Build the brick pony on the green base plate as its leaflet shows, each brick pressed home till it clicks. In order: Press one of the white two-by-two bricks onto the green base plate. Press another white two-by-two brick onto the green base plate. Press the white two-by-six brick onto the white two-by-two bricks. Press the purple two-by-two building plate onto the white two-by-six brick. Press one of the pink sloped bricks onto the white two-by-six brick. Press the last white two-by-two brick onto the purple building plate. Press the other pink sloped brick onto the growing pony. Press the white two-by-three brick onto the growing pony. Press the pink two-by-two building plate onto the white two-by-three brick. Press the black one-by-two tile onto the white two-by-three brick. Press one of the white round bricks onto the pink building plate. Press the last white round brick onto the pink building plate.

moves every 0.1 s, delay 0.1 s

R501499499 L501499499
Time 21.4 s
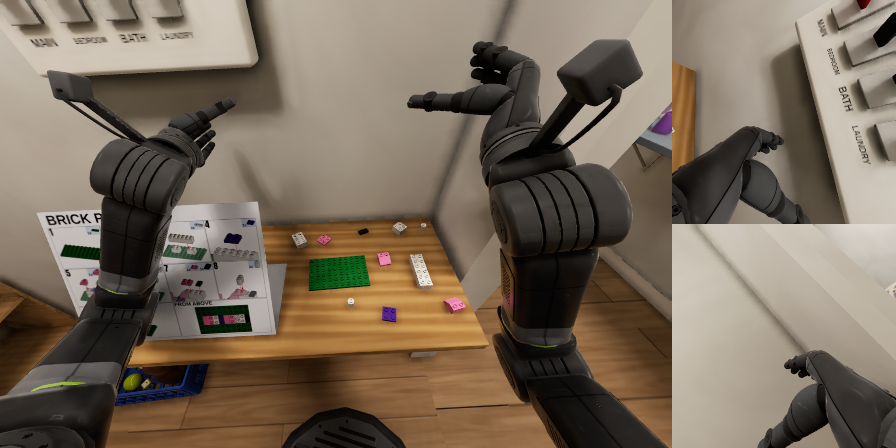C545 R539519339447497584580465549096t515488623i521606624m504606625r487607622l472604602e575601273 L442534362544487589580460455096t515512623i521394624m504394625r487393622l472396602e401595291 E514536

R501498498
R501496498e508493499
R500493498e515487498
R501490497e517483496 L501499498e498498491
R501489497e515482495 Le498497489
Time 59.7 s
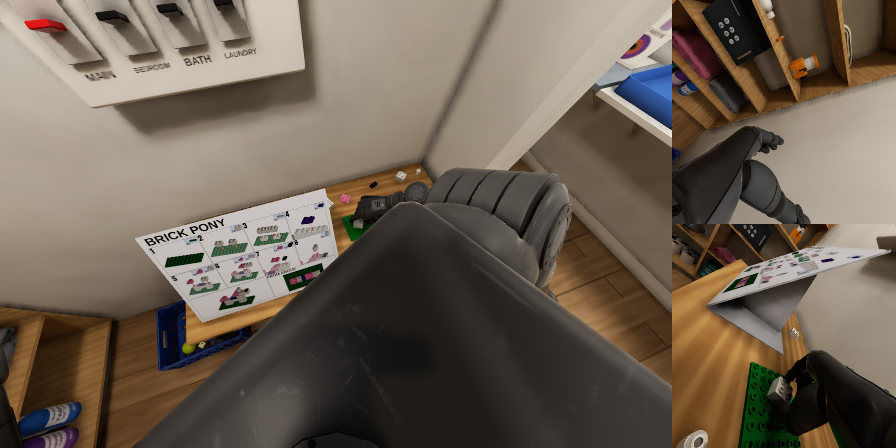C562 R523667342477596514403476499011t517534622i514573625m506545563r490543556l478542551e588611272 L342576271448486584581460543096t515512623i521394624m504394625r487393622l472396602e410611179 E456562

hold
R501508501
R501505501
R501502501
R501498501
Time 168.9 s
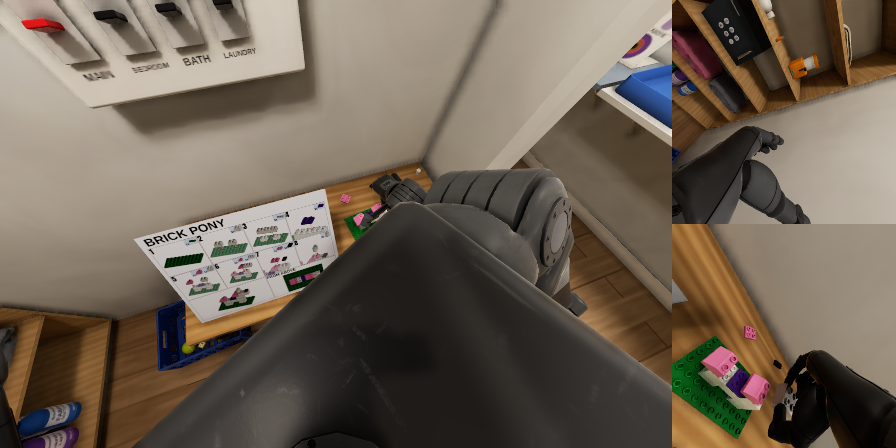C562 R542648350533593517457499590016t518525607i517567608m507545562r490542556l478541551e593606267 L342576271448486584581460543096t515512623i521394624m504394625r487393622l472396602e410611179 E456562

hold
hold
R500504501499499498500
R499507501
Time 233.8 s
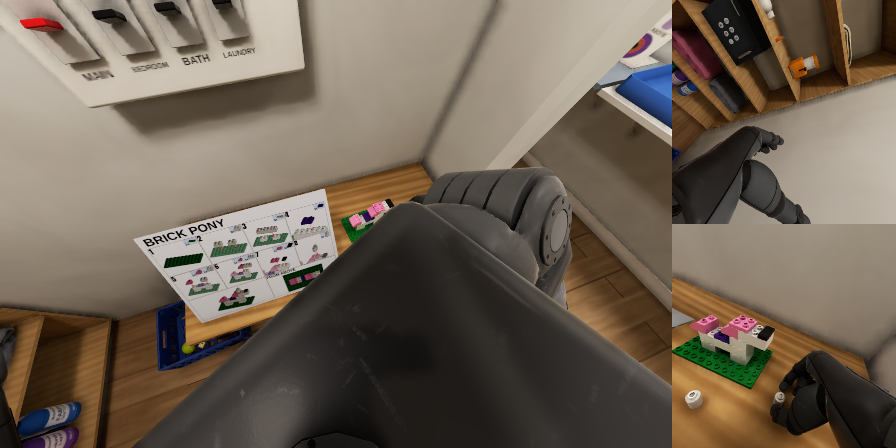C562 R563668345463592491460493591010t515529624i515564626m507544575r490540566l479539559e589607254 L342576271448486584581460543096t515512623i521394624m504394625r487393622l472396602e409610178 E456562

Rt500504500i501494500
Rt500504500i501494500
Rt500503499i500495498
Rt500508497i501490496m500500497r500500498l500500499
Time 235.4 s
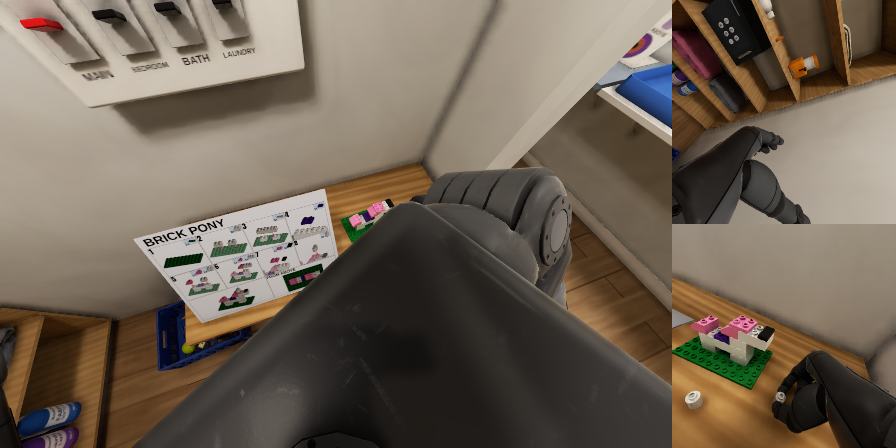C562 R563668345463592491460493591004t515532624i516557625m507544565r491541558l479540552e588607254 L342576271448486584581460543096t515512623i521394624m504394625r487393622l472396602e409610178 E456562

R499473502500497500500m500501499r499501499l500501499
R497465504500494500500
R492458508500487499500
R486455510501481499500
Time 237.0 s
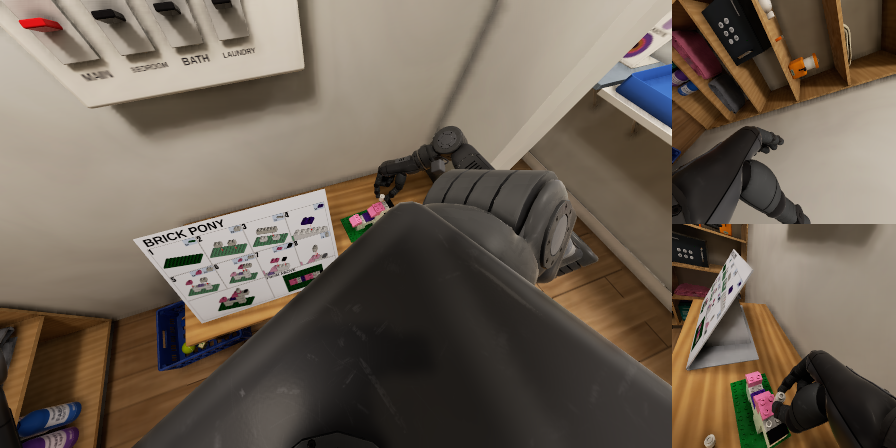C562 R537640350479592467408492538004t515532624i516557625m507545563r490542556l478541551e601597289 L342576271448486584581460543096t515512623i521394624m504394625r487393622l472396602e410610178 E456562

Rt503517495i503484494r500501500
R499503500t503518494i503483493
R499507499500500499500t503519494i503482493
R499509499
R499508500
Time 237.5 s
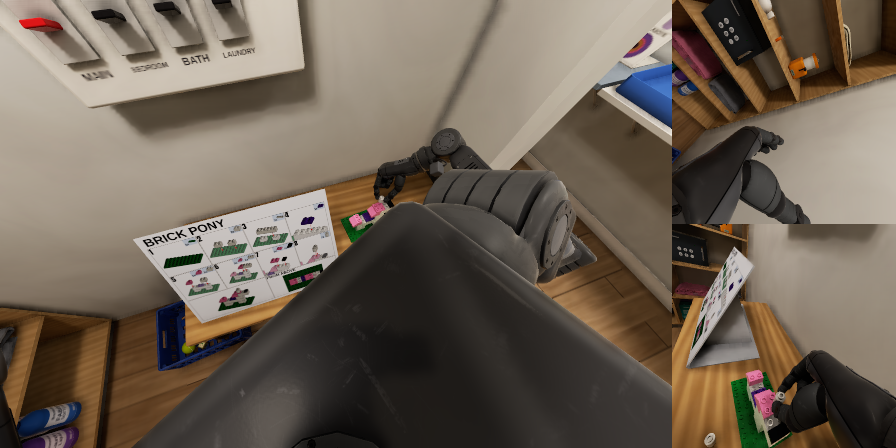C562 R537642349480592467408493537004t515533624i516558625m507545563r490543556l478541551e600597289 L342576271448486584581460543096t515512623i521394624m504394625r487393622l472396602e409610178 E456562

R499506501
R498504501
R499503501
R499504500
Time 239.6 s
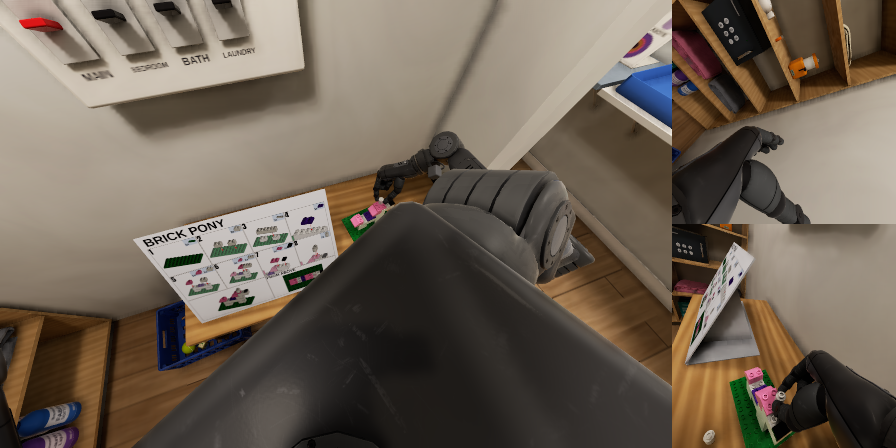C562 R537644350480593468408493538003t516534624i516558626m507545563r490543556l478541551e600598289 L342576271448486584581460543096t515512623i521394624m504394625r487393622l472396602e409610178 E456562

R500502502
R500503503
R500502502
R500502501
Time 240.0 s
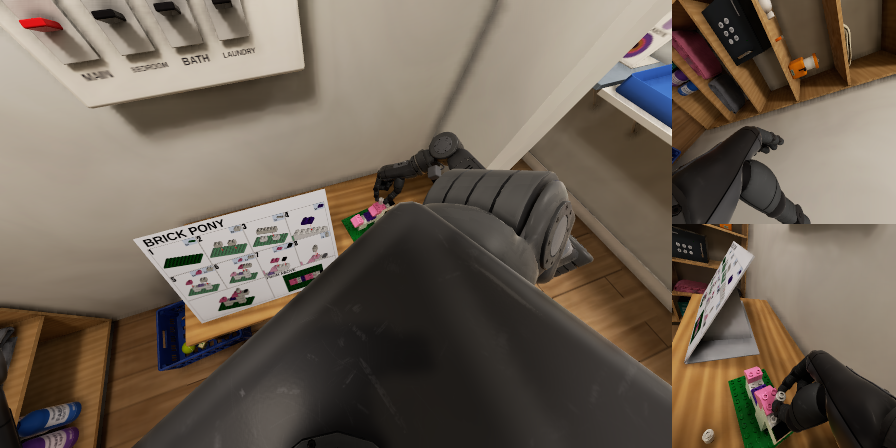C562 R537645350480593468408493538003t515534624i516558626m507545563r490543556l478541551e600598289 L342576271448486584581460543096t515512623i521394624m504394625r487393622l472396602e410610178 E456562

hold
R499501501
R499501500
R500501500
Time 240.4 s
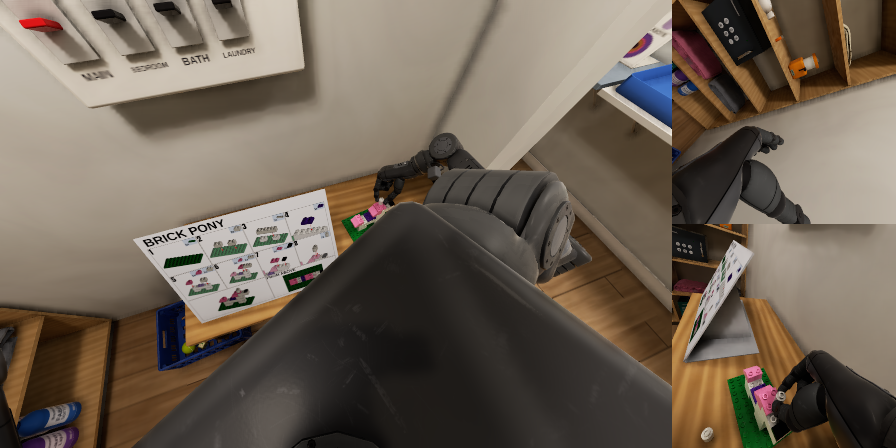C562 R537646350480593468408493538003t515533624i516558626m507545563r490543556l478541551e599599289 L342576271448486584581460543096t515512623i521394624m504394625r487393622l472396602e409610178 E456562

R500502500
hold
hold
R500502500
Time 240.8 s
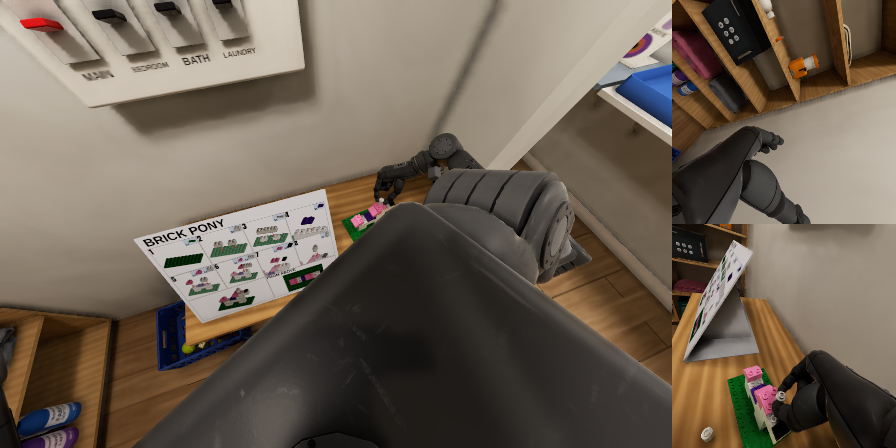C562 R538646350480593468408493538003t515533624i516558626m507545563r490543556l478541551e600599289 L342576271448486584581460543096t515512623i521394624m504394625r487393622l472396602e410610178 E456562

R500503500
hold
R501504500
hold
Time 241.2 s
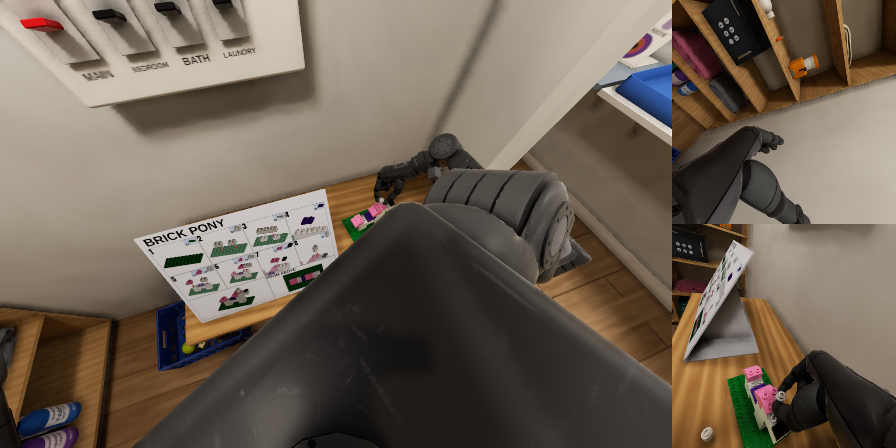C562 R538646350480593468408493538003t515533624i516558626m507545563r490543556l478541551e599599289 L342576271448486584581460543096t515512623i521394624m504394625r487393622l472396602e410611178 E456562

hold
R500503500t501513496i503485494
Rt500504499i501495499
R500502500t500499500i500501500
R500501500t500499500
R499500500t500498500i500501500
Rt500498500i500502500
R499499500t500494500i499507499m500500502r500499501l500499501
R499497500t500498500i499504499r500498503l501498502
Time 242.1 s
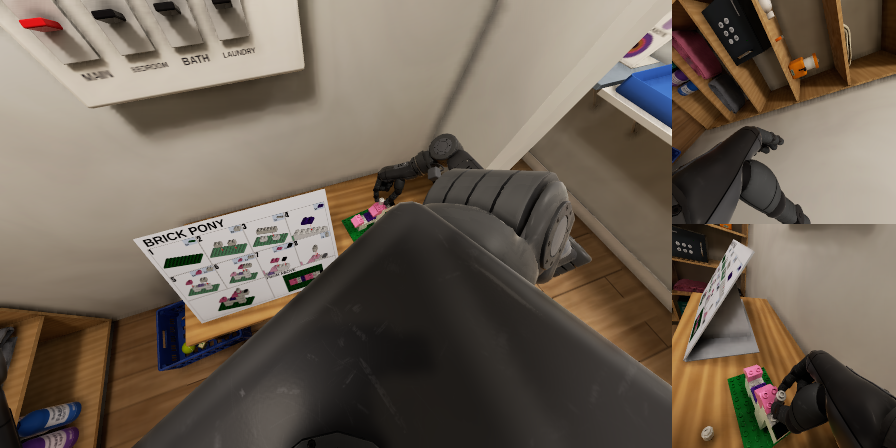C562 R538646350480593468408493538007t516531624i516560626m507545563r490543556l478541551e599599289 L342576271448486584581460543096t515512623i521394624m504394625r487393622l472396602e410610178 E456562

R499489501t499494500i499507499m500497504r500497503l501498505
R499482499t500497500i500504500m500499504r500499505l500500504
R500483489501503500500l500500503
R502490476502506499500t500499500m499500502r500499503l500500502
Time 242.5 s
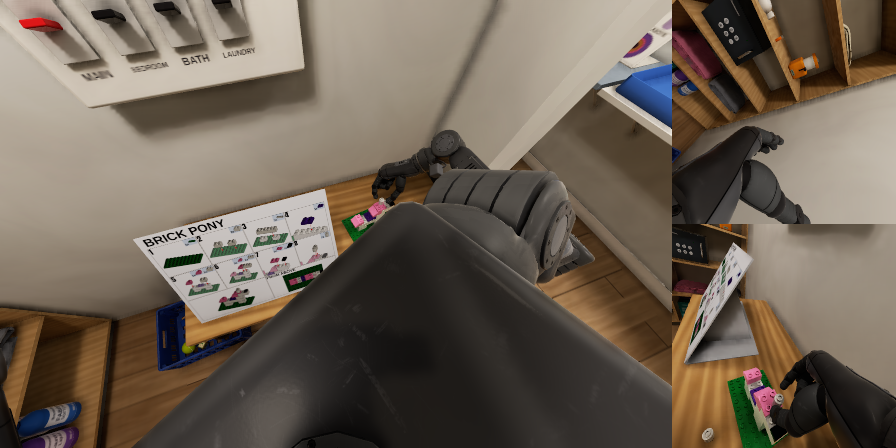C562 R538642350480593468408493538015t515526624i515568625m507543567r490540560l479539555e600598289 L342576271448486584581460543096t515512623i521394624m504394625r487393622l472396602e409610178 E456562

R505500461503509499500m499500506r500500502
R507509454504512498500m500500502r500500502l500500502
R508524456504514498500m500500502r500500502
R508535463504514497500m500500502r500500502l500500502
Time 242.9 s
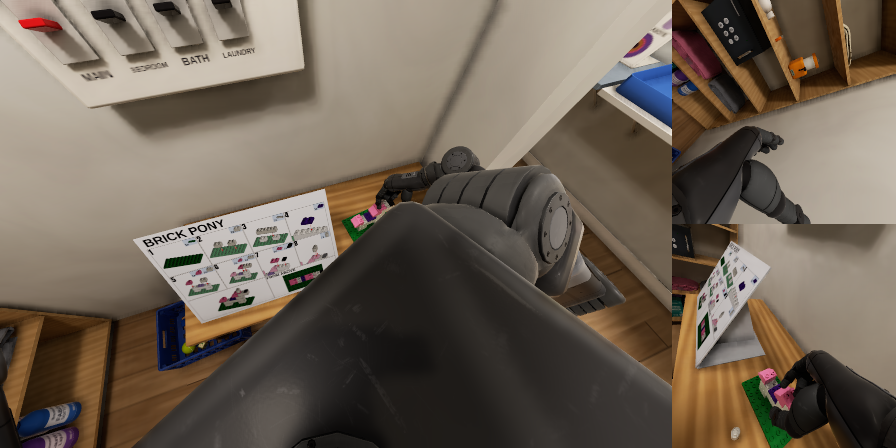C562 R540642336478594475413493549017t515525624i515569625m506543572r490540563l478539557e602597268 L342576271448486584581460543096t515512623i521394624m504394625r487393622l472396602e409610178 E456562

R506534475503511498500r500500502
R504526484501507498500l501500501
R502515493500503499500m500501501l501500501
hold
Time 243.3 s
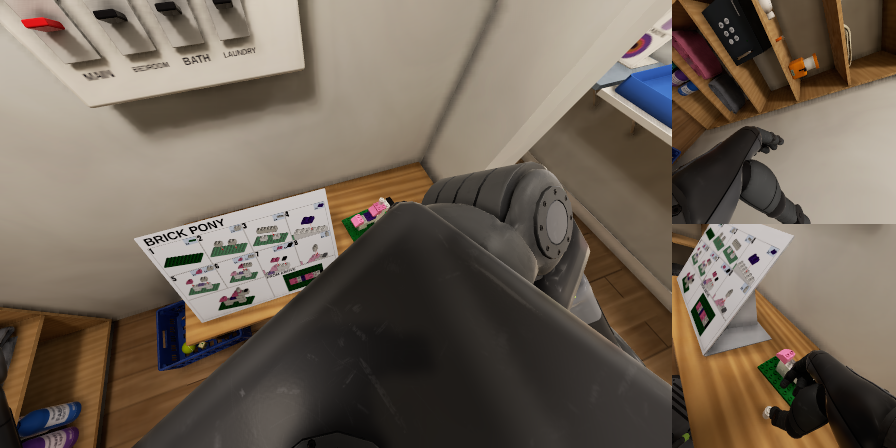C562 R543655325478596482422493562017t515525624i515569625m506543573r490540566l478539559e595598249 L342576271448486584581460543096t515512623i521394624m504394625r487393622l472396602e410611179 E456562

hold
hold
R499509501
R499518501
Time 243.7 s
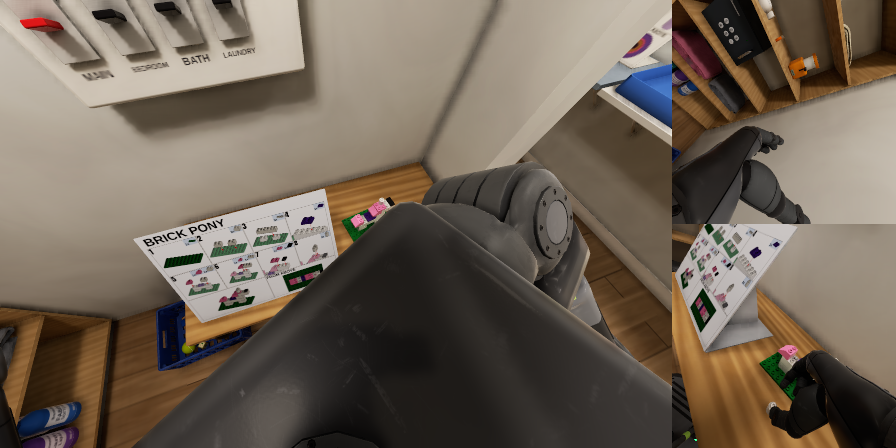C562 R543657324478596483422493562017t515525624i515569625m506544574r490540566l479539559e594598247 L342576271448486584581460543096t515512623i521394624m504394625r487393622l472396602e409610179 E456562

R499521501
R499518502
R499516501
R500512501t500502500i500498500
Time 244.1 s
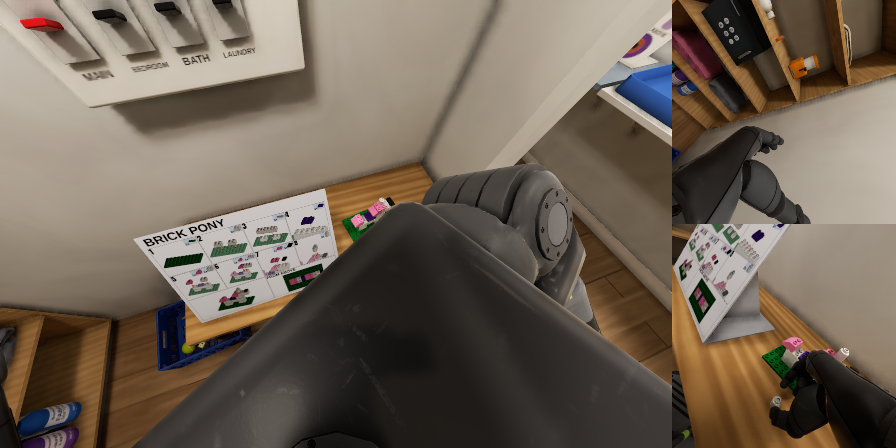C562 R543664324477596482422493562017t515525624i515569625m506544574r490540566l479539559e592601249 L342576271448486584581460543096t515512623i521394624m504394625r487393622l472396602e409610179 E456562

R500506501t500504500i500496500
R499502501
Rt500504500i500496500
Rt500503500i500496500
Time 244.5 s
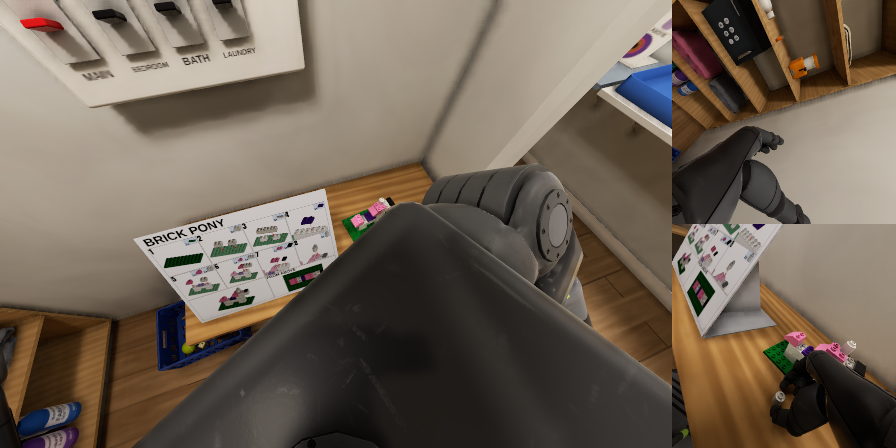C562 R543668324478596482422493562012t515528624i515566625m506544574r490540566l479539559e591602249 L342576271448486584581460543096t515512623i521394624m504394625r487393622l472396602e409611179 E456562

Rt500503500i500496500
Rt499503500i500496500
Rt499503500i500495500
Rt499503500i500495500
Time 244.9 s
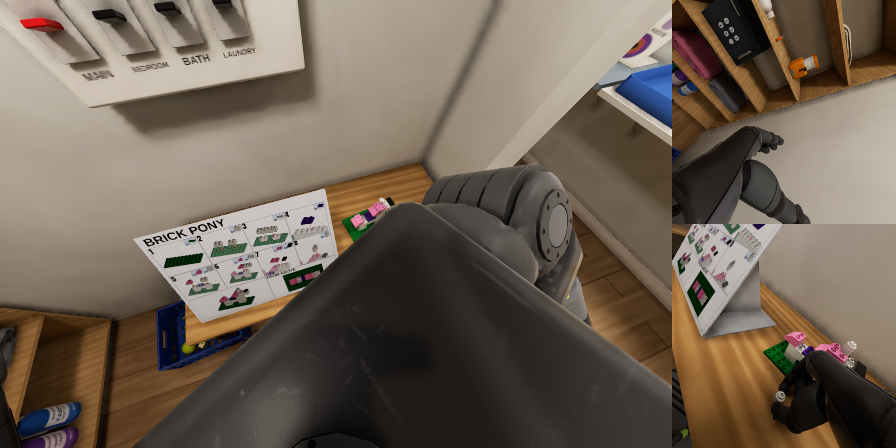C562 R543668324478596483422493562007t515531624i516562625m506544574r490540566l479539559e591602249 L342576271448486584581460543096t515512623i521394624m504394625r487393622l472396602e409611179 E456562

Rt500499500i500499500
Rt501506498i501494497m500500499r500500499l500500499
Rt502513496i502488495m500500497r500500497l500500497
Rt502517494i503485494
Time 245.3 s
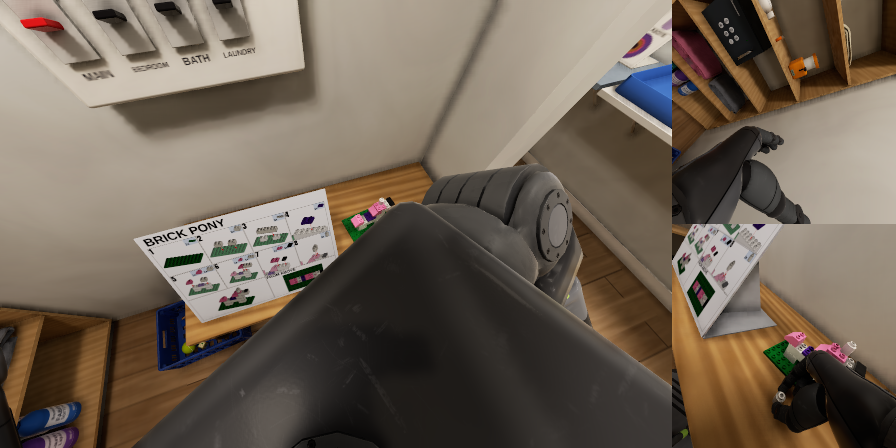C562 R543668325478596483422493562005t515532624i516559625m506544574r490540566l479539559e591602249 L342576271448486584581460543096t515512623i521394624m504394625r487393622l472396602e410611179 E456562

Rm500500497r500500497
Rm500500497r500500497l501501498
Rm500500497l501501498
Rm500500497r500500497l501501498
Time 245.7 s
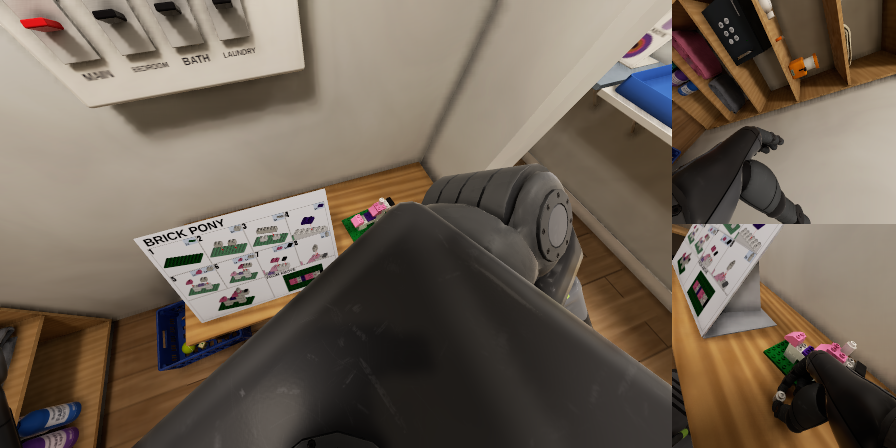C562 R543668324478596483422493562003t515534623i517559625m506544571r490540563l479539557e591602249 L342576271448486584581460543096t515512623i521394624m504394625r487393622l472396602e409610179 E456562

Rm500500497r500500497l500500498
hold
Rm500500497r500501497l500500498
R500498500
R500490500m500500497l500501498
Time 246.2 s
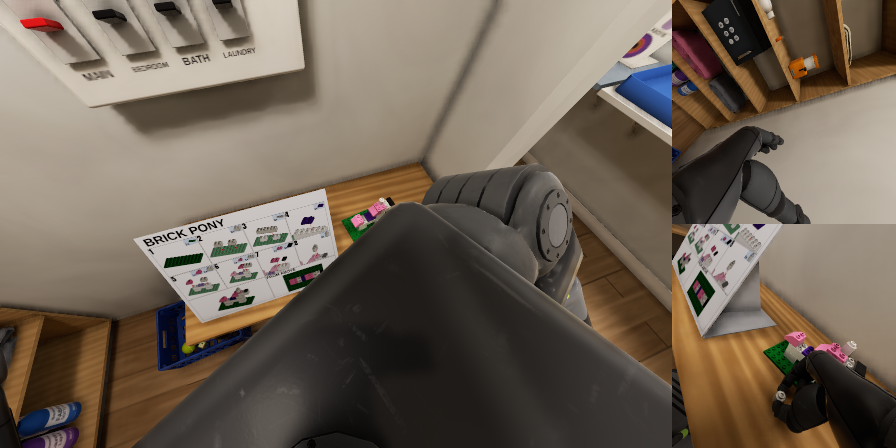C562 R543668324478596483422493562003t515534623i517559625m507544566r490540559l479540553e591602249 L342576271448486584581460543096t515512623i521394624m504394625r487393622l472396602e409610179 E456562

R500480501
R500470503500497500500m500501498r500501499
R501463505500492500500
R501462509500483500500
